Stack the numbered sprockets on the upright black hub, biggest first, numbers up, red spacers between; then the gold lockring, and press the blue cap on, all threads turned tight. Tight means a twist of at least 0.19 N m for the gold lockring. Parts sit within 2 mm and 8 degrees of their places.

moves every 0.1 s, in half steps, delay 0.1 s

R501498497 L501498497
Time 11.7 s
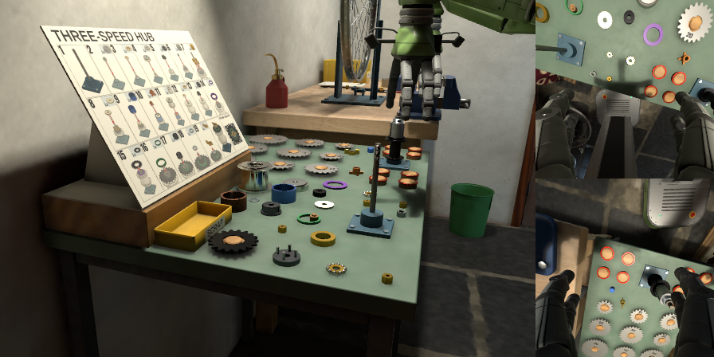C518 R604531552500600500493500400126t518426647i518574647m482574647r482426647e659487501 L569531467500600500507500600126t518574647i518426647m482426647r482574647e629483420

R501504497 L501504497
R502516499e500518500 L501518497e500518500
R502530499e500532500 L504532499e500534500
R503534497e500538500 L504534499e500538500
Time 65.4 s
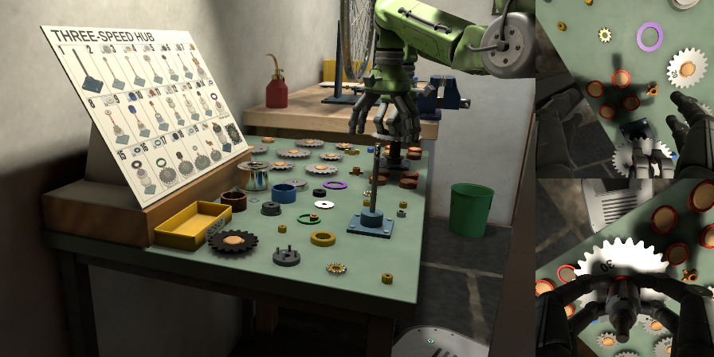C518 R584559530500600500426500433023t519479629i518518629m482516629r482482629e659509538 L567550497500600500428500570119t519568647i518432647m482432647r482568647e600502430

Rt500493501i500509501m500511501r500491501 L433480526500508500500
Rt500492502i500511502m500513502r500489502 L416476534500510500500
Rt500492502i500511501m500512501r500489501 L403472540500512500500
R499502502t500494502i500509501m500509501r500491501 L398470541499512502500
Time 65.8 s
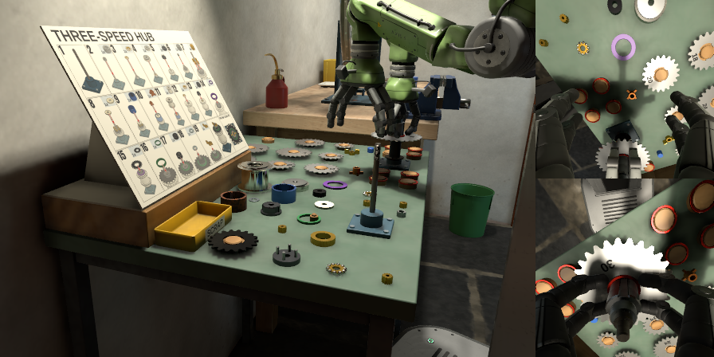C518 R584558530500600500426500433035t519474630i518525630m482525630r482475630e659509538 L552546503501600500432500574119t519568647i518432647m482432647r482568647e599502443

Rt500495502i500507501m500507501r500493501 L396468540499514502500
R502500501t500496501i500505501r500495501 L396468540501514503500
R502484501t500498502i500496499m500496499r500504499 L396470540501512503500
R502466501t500504501i500488497m500488497r500512497 L399470540501512503500
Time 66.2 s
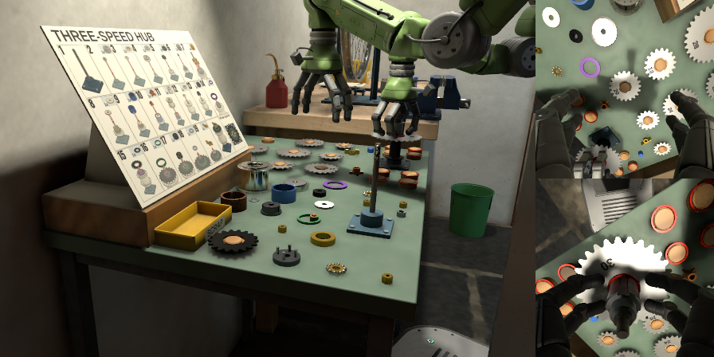C518 R584558530500600500426500433047t519469631i518532631m482532631r482468631e659509538 L530540512501600500440500580119t519568647i518432647m482432647r482568647e587500461

R502448501500502500500t500509498i500483494m500483494r500518494 L399468540502514501500
R504438505500508500500t500509496i500486495m500486495 L399470540502512501500
R507430523500524500500t500499499i500507503m500506503r500493503 L398470541501512503500
R511436545500542500500t500495501m500511505 L399470540501514503500
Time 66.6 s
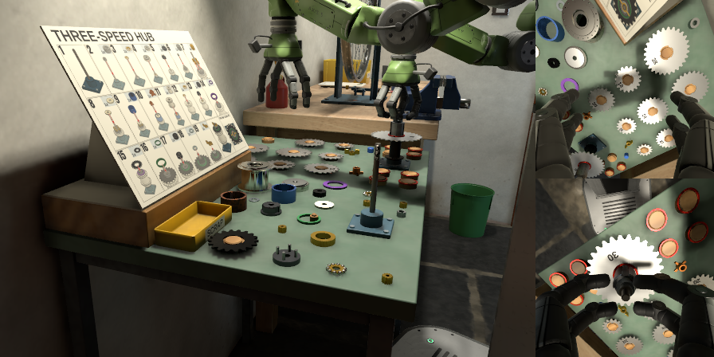C518 R584547531499600500423500436023t519477629i518516625m482516625r482484625e658506538 L509534520501600500447501585119t519568647i518432647m482432647r482568647e569494474

R518476568501550498500 L399470540501514503500
R523520583501550498500e516504486 L401476539501514503500e450480530
R523552586500556500500 L417500537501510503500
R521566578500564500500m500501500 L437528528502508501500
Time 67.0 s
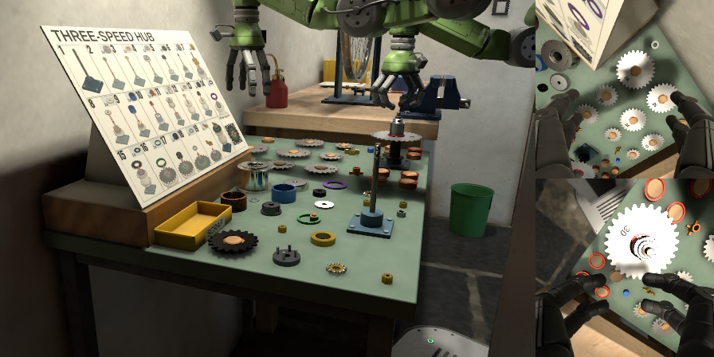C518 R587544546500600500406500466041t519471631i518528631m482528631r482472631e660503536 L488529528500600500455500590119t519568647i518432647m482432647r482568647e551487485

R520574577501566498500 L463552517
R521574575503564499500 L487570506
R518564564502560501500 L501576503501500503500
R515550547502554501500 L504576500
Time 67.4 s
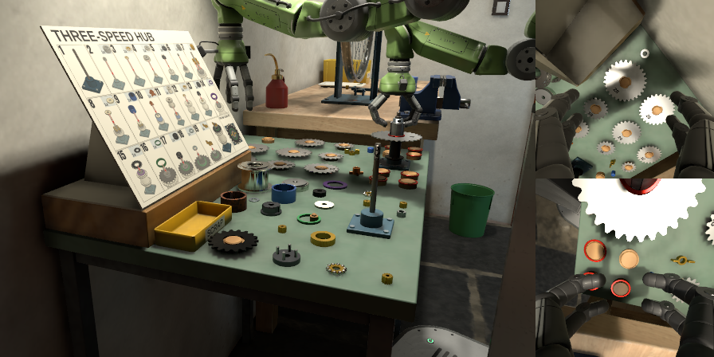C518 R591559562500600499401500512042t519471631i518529631m482529631r482471631e661510533 L480540531501600500458500591119t519568647i518432647m482432647r482568647e544489489

R511540535502536501500 L504574500
R509534527502516501500 L503576499
R507530519 L502574501
R504526512 L503572499
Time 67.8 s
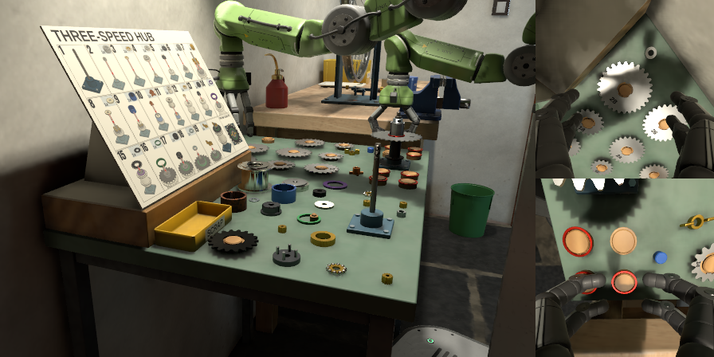C518 R593568569500600499406500534042t519471631i518529631m482529631r482471631e660514531 L480556531501600500458500591119t519568647i518432647m482432647r482568647e545495489

R503516507501500498500 L503558499
L503544499
L503522499
hold
